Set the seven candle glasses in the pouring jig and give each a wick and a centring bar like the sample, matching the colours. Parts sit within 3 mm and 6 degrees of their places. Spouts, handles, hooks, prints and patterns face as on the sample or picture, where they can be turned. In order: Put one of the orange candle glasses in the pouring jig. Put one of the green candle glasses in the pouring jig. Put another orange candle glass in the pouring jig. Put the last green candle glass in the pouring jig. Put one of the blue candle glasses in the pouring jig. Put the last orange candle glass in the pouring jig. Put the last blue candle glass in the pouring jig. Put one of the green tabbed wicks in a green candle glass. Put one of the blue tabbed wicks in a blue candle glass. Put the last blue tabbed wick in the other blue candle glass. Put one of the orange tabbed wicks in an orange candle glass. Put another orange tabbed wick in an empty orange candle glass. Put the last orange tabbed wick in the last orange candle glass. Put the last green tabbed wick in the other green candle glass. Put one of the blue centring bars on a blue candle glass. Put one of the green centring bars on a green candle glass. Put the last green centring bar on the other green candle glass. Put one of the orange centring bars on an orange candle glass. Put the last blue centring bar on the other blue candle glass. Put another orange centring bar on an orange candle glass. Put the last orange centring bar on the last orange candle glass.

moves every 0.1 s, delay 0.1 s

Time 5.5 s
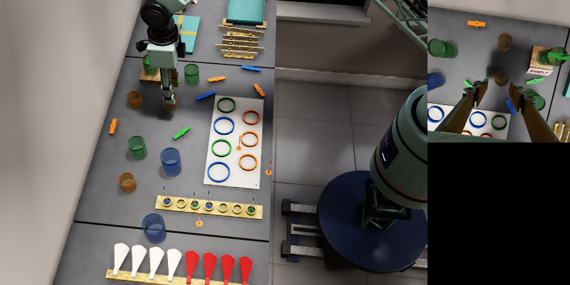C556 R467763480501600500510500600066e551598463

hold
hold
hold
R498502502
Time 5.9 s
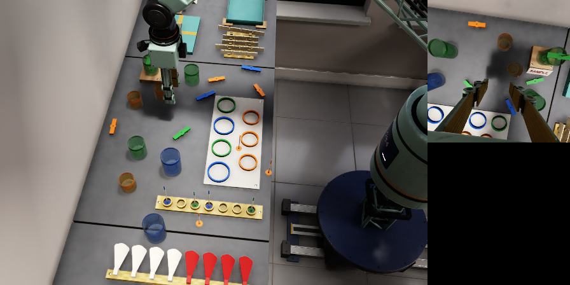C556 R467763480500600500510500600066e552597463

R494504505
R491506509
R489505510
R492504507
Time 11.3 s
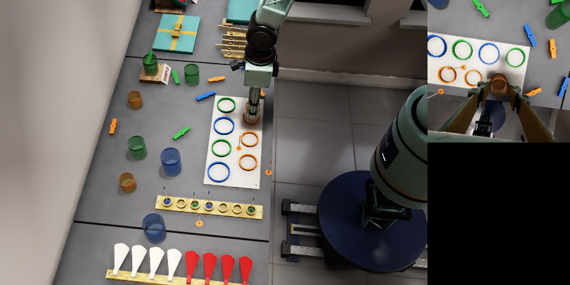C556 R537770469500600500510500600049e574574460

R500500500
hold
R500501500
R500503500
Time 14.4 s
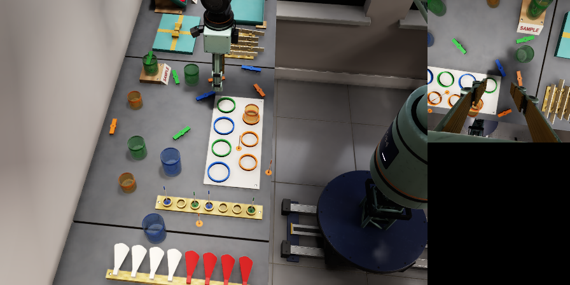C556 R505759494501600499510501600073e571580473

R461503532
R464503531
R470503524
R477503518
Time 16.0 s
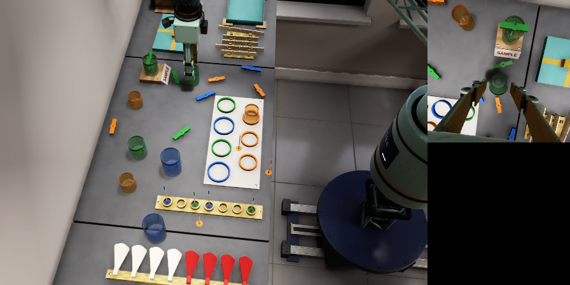C556 R482769513500600500510500600073e557598484

R500505500
hold
hold
hold
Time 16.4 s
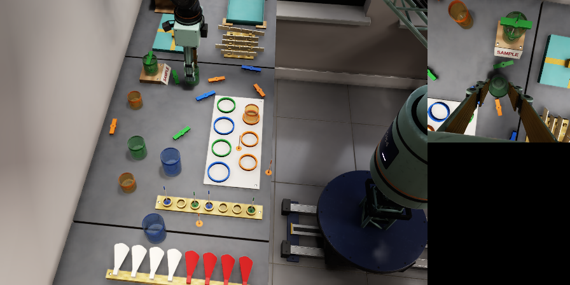C556 R483772513500600500510500600055e556599484

R500494500
R501488499
R507479493
R515475485
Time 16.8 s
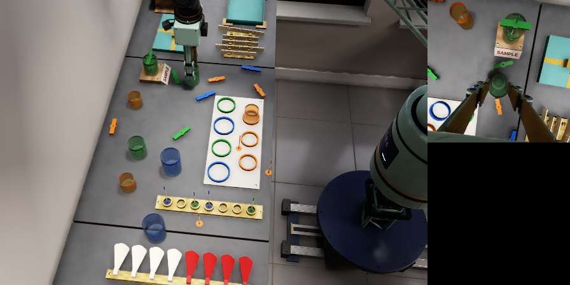C556 R483770513500600500510500600055e557598484

R526480475
R534489468
R538498464
R539500463
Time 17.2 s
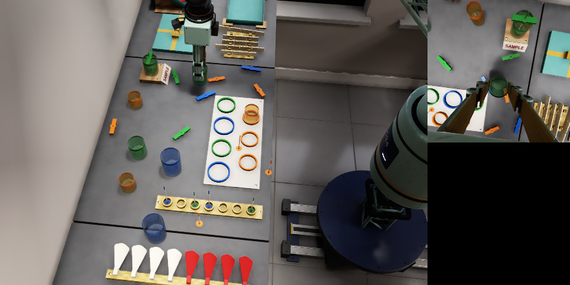C556 R493762503498600501510499600055e565587477

R537503465
R535504467
R529505472
R521506480
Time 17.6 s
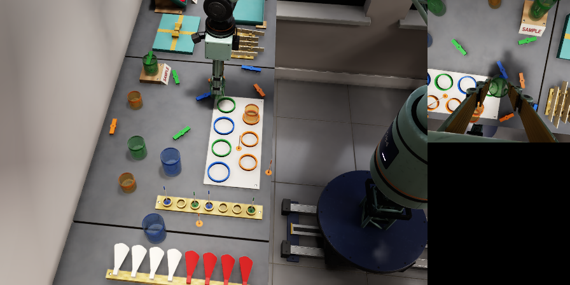C556 R510764487498600501510499600055e571578468

R512505488
R505504495
hold
hold
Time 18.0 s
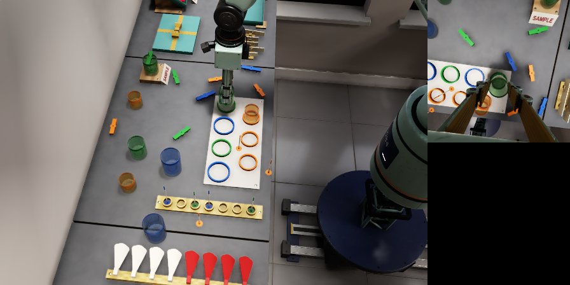C556 R515765482500600500510500600055e571578466

hold
R499501500
R499503500
R500506500
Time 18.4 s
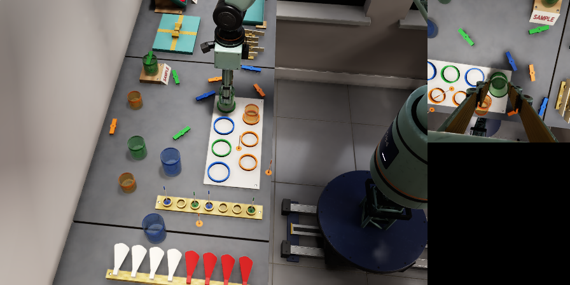C556 R515766482500600500510500600055e570578467

R500508500
R500508500
R500506500
R501504500
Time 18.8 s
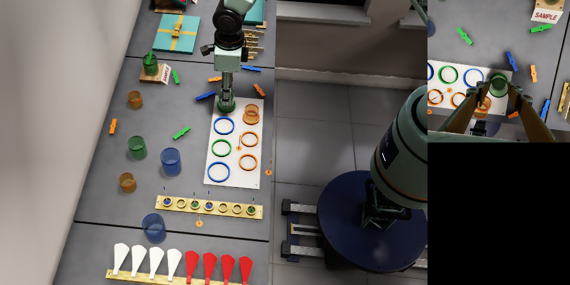C556 R515769482500600500510500600055e568580467

R500502500500500500512
R500501500
hold
hold
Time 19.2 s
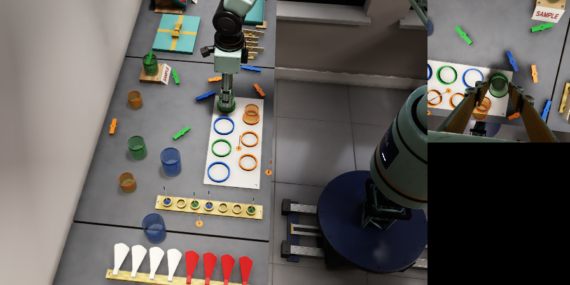C556 R515770482500600500510500600067e568581468

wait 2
R500494500
R500487500
R498479500
R492476500
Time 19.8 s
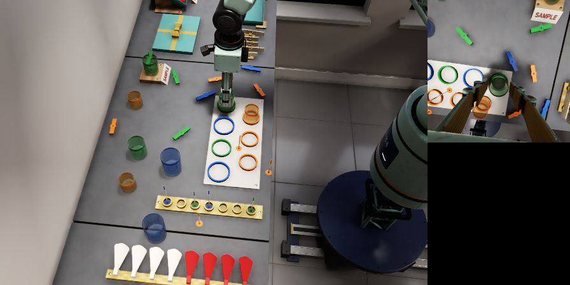C556 R515768482500600500510500600067e569579467

R479480501
R465489501500500500500
R454498501
R449501500
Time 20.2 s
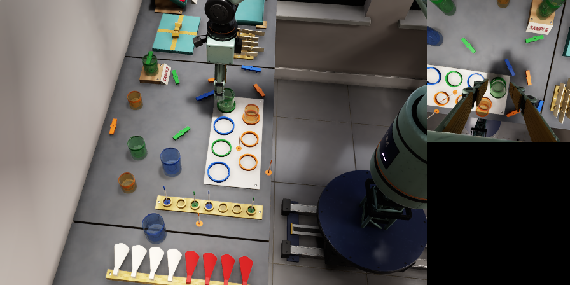C556 R507760483500600500510500600067e571577465

R447503501
R447504501
R447504501
R446504501
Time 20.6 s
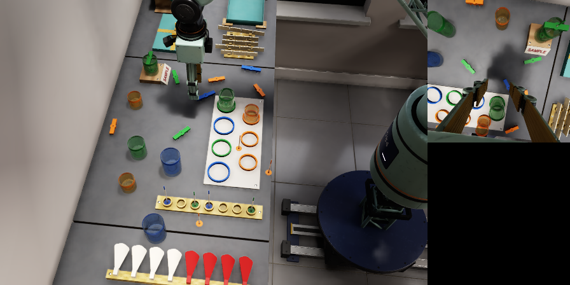C556 R485760483502600500510500600067e560588465

R446504501
R447505501
R447505501
R447506501
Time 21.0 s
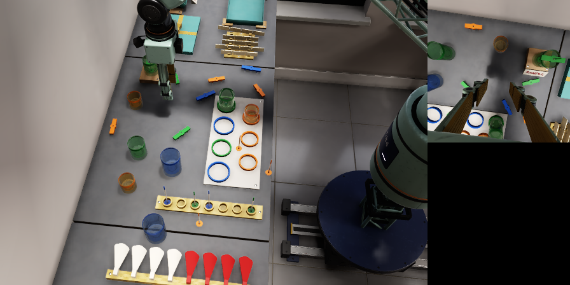C556 R462761483502600500510500600067e549601464

R448506501
R452506501
R461506501
R471507501
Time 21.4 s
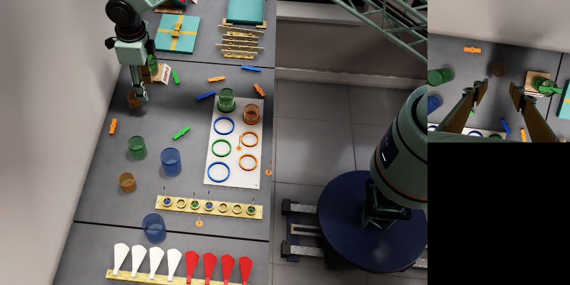C556 R441763483502600500510500600067e538617464

R483505500
R492504500
hold
hold
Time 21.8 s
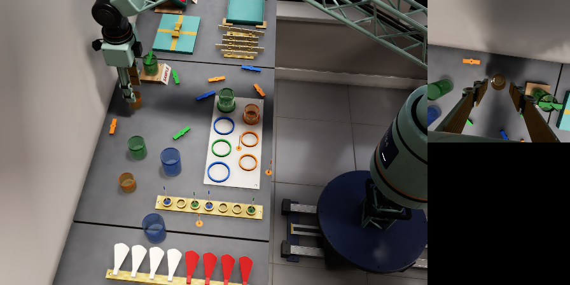C556 R433765484501600500510500600067e534625464

R499500500
hold
hold
R501503500
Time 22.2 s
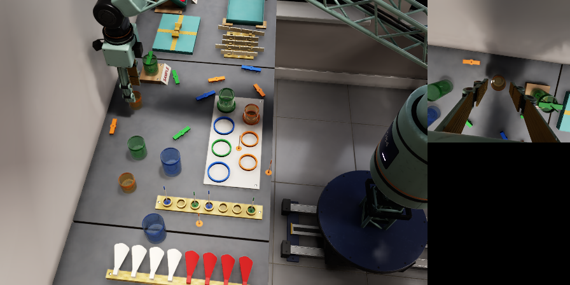C556 R432766484500600500510500600067e535625464

R501508499
R500515499
R500520499
R500520500
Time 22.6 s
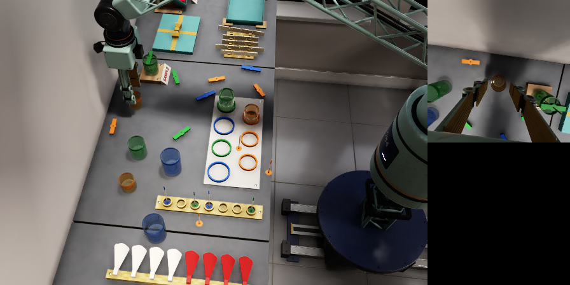C556 R433769483500600500510500600067e534626464

R500516500500500500477
R500509500
R500505500
hold
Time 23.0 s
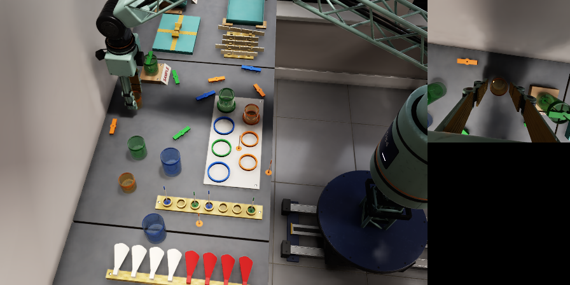C556 R433776483500600500510500600062e532630464

hold
hold
R501493500
R504485499
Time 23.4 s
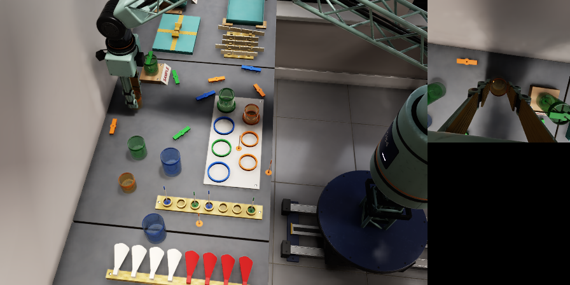C556 R433776483500600500510500600049e532630465

R513474495
R524468491
R537470486
R547477482
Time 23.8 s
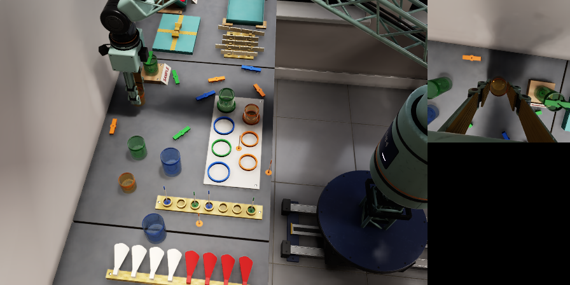C556 R438767481499600500510500600049e537619463

R553486480
R554489480
R554492480
R554493480
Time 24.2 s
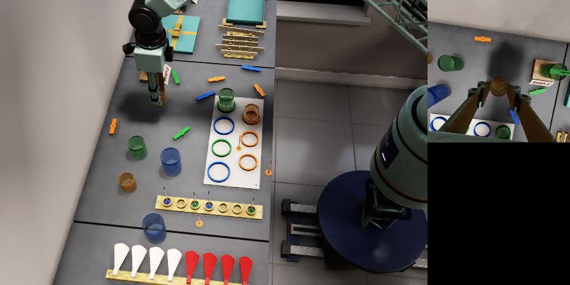C556 R462760473497600501510499600049e553595457

R554495479
R554495479
R554496480
R554496480
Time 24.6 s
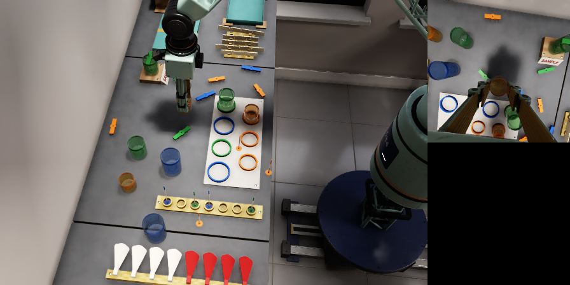C556 R482758465497600501510499600049e561584453

R553497480
R553497480
R554498480
R554499480
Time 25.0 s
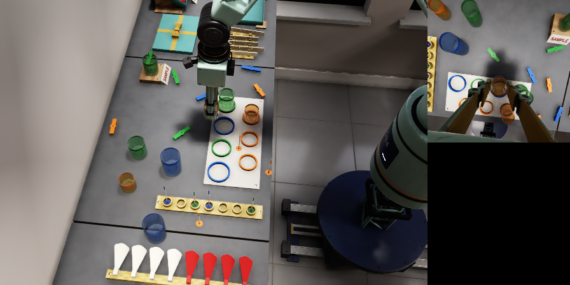C556 R505757457498600501510499600049e572574449

R553501480
R550504481
R540511485
R527519490
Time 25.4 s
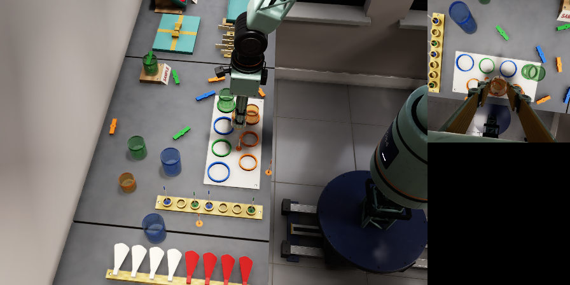C556 R527757448498600501510499600049e581566444

R513526495
R504527498
R499520500
R500510500
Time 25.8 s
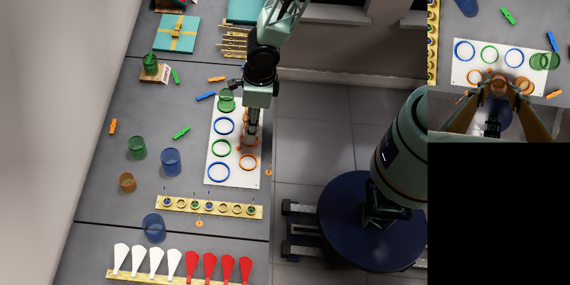C556 R535768445500600500510500600049e573573443

hold
hold
hold
R500501500
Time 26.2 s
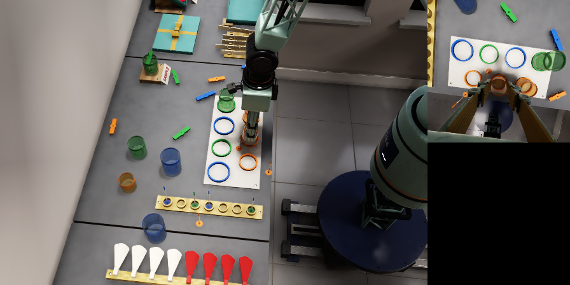C556 R535770445500600500510500600049e572573443

R500503500
R500506500
R500508500
R500508500
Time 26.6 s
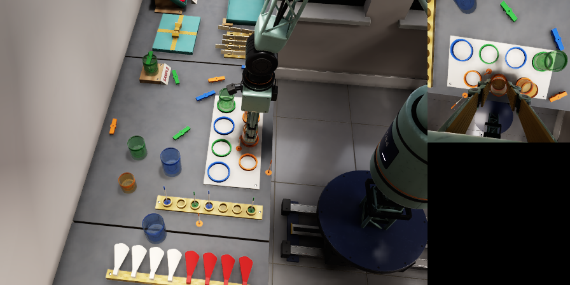C556 R535772445500600500510500600049e570575443

R500506500
R500503500
R500502500500500500512
hold
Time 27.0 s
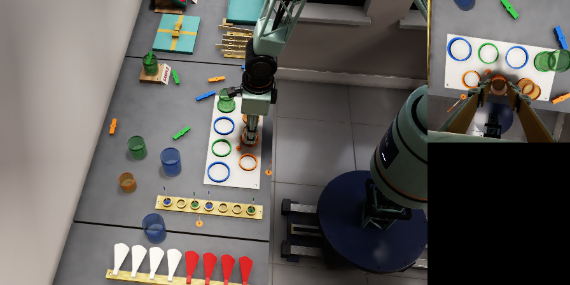C556 R535774445500600500510500600049e568576443

hold
hold
hold
hold
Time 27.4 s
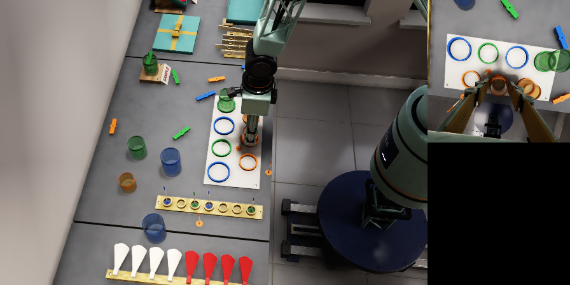C556 R535774445500600500510500600061e568576443

R500494500
R500485500
R500471500
R498462500500500500512
R490462498
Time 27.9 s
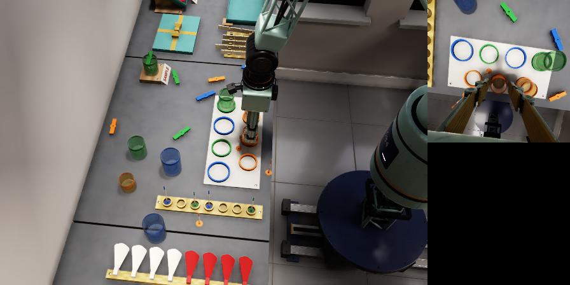C556 R535768445500600500510500600061e574572443

R479470497500501500500
R463482495500502499500
R451491493500503499500
R444498492500503500500
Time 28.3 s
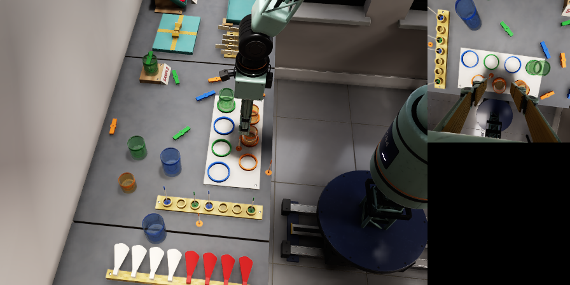C556 R523754444500600500512500599073e579567441

R443501492500503501500
R443502492500503501500
R443504491500503501500
R443504491500503502500
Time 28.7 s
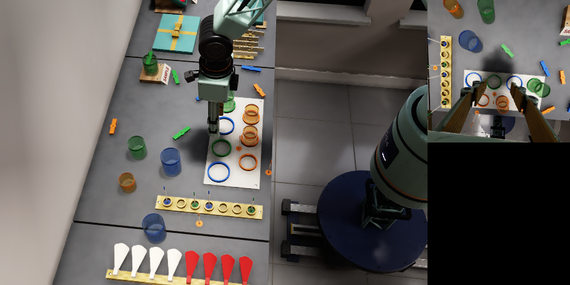C556 R503754441501600501515499599073e571574439

R444504492499503503500
R443505492499503503500
R444506492500502502500
R444506491500502502500
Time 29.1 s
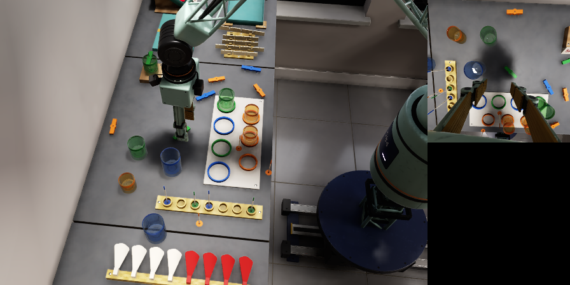C556 R479755437502600500520500598073e559585437

R444507491500503503500
R445508492500503503500
R448509492500503503500
R457510494500502503500
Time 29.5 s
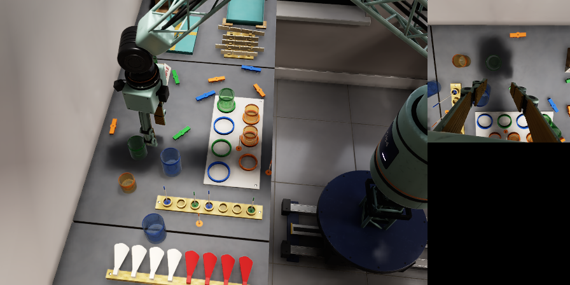C556 R456757433502600500524499597073e547600435

R468509496500502503500
R482508497
R492506499
hold
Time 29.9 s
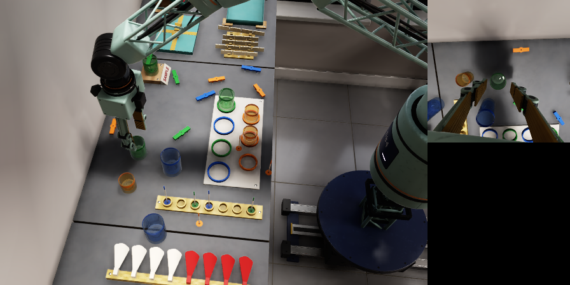C556 R441761431502600501526499596073e539612433

hold
hold
hold
R500503499
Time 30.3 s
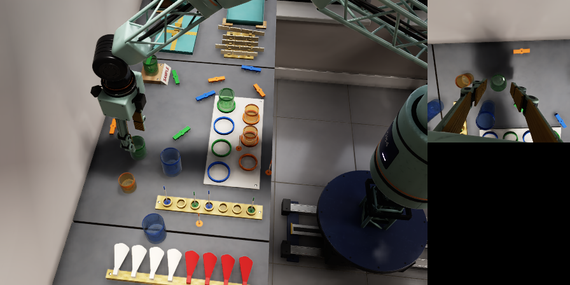C556 R441761431500600500526500596073e539611433

R500508499
R500515499
R500520500
R501520500
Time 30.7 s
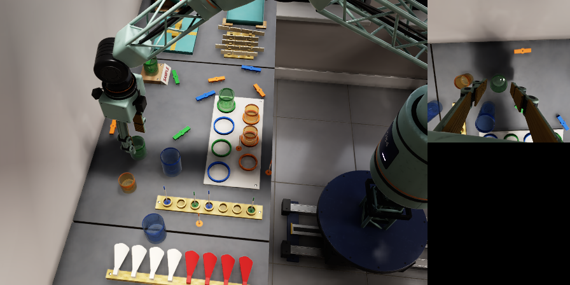C556 R441765431500600500526500596073e538613433

R500516500500500500477
R500509500
R500505500
hold
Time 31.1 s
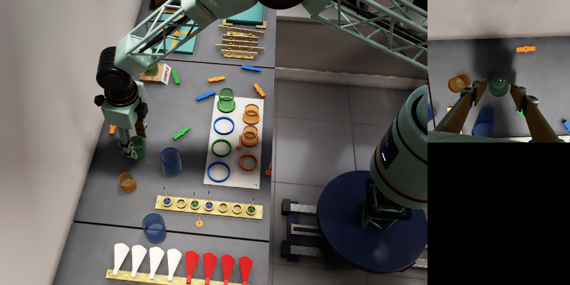C556 R441772431500600500526499596064e536617433

hold
hold
R500494500
R502486500
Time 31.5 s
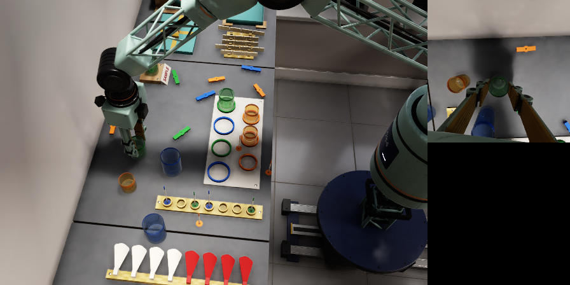C556 R441772431500600500526500596055e536617433

R507472500
R514461501
R525456502
R535459502
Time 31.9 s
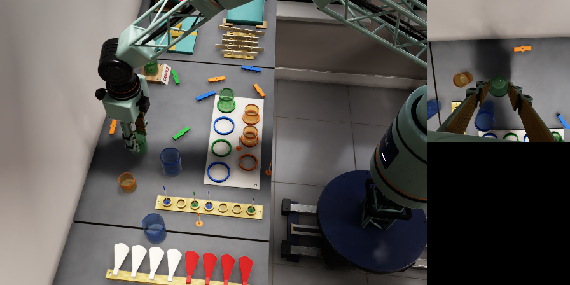C556 R444762431499600501526500596055e541609433

R544468503
R549476503
R552487504
R554496504
